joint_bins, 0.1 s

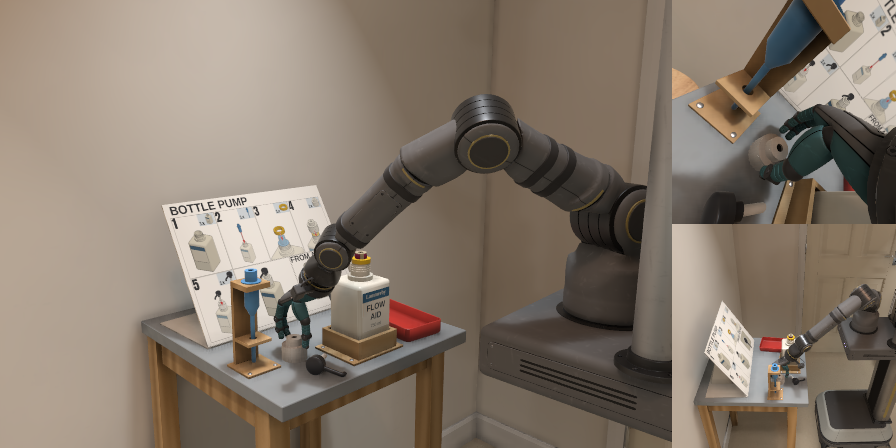R joints -67 55 -39 95 15 13 37, 515 266 840, 0 0 -100, 100 -5 0, 52, tips 12 7 105, 18 72 106, 3 71 106. Torso joints 572. Base. Camera -284 938 1263, 70 -69 -20, -70 -71 0

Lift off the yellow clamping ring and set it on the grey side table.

129 114 128 134 123 130 119 142 127 124 128 128 130 128 128 128 128 128 128 128 128
